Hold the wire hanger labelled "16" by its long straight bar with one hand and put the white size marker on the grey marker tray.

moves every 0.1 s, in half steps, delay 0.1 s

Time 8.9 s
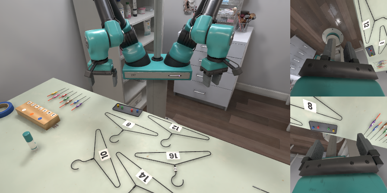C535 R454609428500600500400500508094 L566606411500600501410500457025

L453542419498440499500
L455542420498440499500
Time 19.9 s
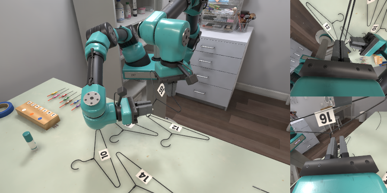C535 R505605383597502523523500403010 L521591381500600500404500473002

R496498499
hold
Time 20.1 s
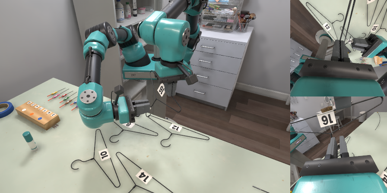C535 R504605382597502523523500403010 L521591381500600500404500473002

hold
R478494509500504507500 L509506482499488502500
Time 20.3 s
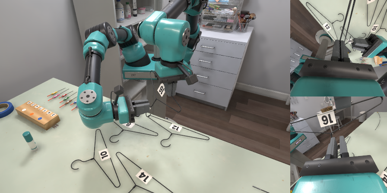C535 R503605383597503523523500403010 L521591381500600500404500472002

R456492522499508517500 L518514463496474502500
R443500545500512530500 L525520451495460504500
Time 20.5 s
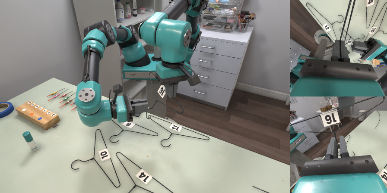C535 R499604385598508520520501402010 L522592377499600499407499464002

R448516568501516538500 L528522443494450505500
R450528582500518546500 L528524441494442505500
